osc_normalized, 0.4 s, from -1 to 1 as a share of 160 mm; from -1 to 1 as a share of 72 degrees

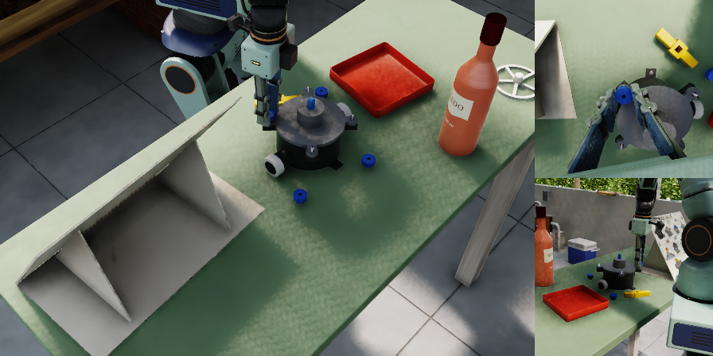R 260 -362 104, 0 -1 -100, 11 99 -1, 25. Camera 590 -1219 992, -23 60 -77, 93 36 0

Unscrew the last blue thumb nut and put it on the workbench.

[0.000, 0.000, -0.006, 0.001, 0.005, 0.695, 0.78]
